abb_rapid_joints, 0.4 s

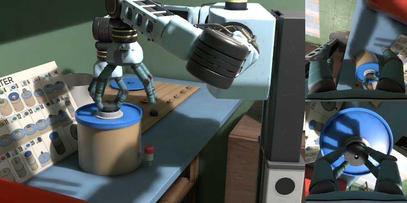R joints 93 10 -91 93 -87 90 68, 414 40 194, 0 -1 -100, -97 -25 0, 37, tips 19 -28 131, 19 25 130, -19 28 131, -19 -24 130. L joints 137 81 -113 132 -69 102 49, 330 285 296, 0 0 -100, 100 -5 0, 112, tips 18 66 131, 19 -66 131, -19 -66 131, -19 66 131. Torso joints 771. Base. Camera 182 1366 640, 7 -95 -31, -100 -8 1
T_ROB_R: MoveAbsJ [93.5,10.5,-90.9,93.2,-86.8,89.9,67.9], vmax, fine, tool0;
T_ROB_R: g_MoveTo 36.7;
T_ROB_R: Set_thumb [19.0,-27.7,130.6];
T_ROB_R: Set_index [18.6,25.2,130.1];
T_ROB_R: Set_middle [-18.6,28.0,130.6];
T_ROB_R: Set_ring [-18.6,-23.8,130.3];
T_ROB_L: MoveAbsJ [137.0,80.6,-113.2,132.3,-68.6,102.1,49.5], vmax, fine, tool0;
T_ROB_L: g_MoveTo 111.7;
T_ROB_L: Set_thumb [18.3,65.9,130.7];
T_ROB_L: Set_index [18.6,-66.2,131.0];
T_ROB_L: Set_middle [-18.6,-66.2,131.1];
T_ROB_L: Set_ring [-18.6,65.9,131.2];
Set_torso [771.5];
Set_base [0.0,0.0,0.0];

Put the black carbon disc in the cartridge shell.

T_ROB_R: MoveAbsJ [92.9,10.6,-91.5,93.4,-87.5,89.2,68.0], vmax, fine, tool0;
T_ROB_R: g_MoveTo 43.5;
T_ROB_R: Set_thumb [19.2,-32.4,130.9];
T_ROB_R: Set_index [18.6,29.8,130.4];
T_ROB_R: Set_middle [-18.6,32.5,130.8];
T_ROB_R: Set_ring [-18.6,-28.3,130.5];
T_ROB_L: Set_index [18.6,-66.6,131.1];
T_ROB_L: Set_middle [-18.6,-65.9,131.2];
T_ROB_L: Set_ring [-18.6,66.2,131.5];
Set_base [-0.2,0.2,0.0];
